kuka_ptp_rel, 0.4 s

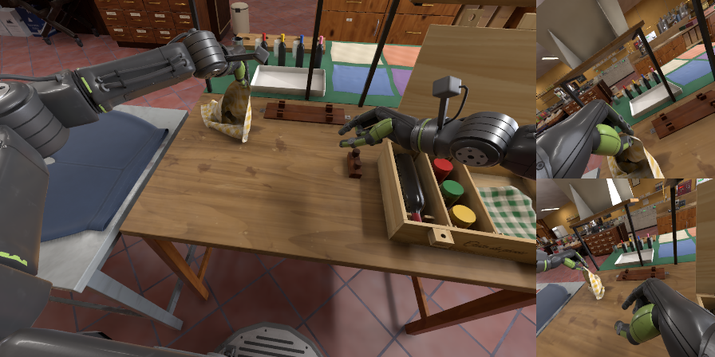R joints 105 59 -113 113 75 -16 87, 514 -100 195, 0 82 -58, 100 -1 -1, 11, tips 15 28 124, 16 66 126, 6 43 74, -10 40 66, -22 39 60. L joints 92 36 -89 82 43 -52 67, 699 161 205, 39 -10 -92, -92 -5 -38, 0, tips 14 -40 125, 21 -51 126, 6 -45 63, -10 -43 56, -22 -42 51. Torso joints 363. Base. Head 8 50. Camera 99 10 527, 63 9 -77, 14 -99 0

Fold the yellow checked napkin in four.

R: PTP_REL {A1 -0.31, A2 -0.02, A3 0.02, A4 -0.04, A5 -0.51, A6 0.15, A7 0.29}
R: GRIP(11.7)
L: PTP_REL {A1 4.93, A2 3.24, A3 4.36, A4 2.79, A5 16.21, A6 -3.90, A7 -4.36}
L: GRIP(0.5)
SET_torso({t1 1.8})
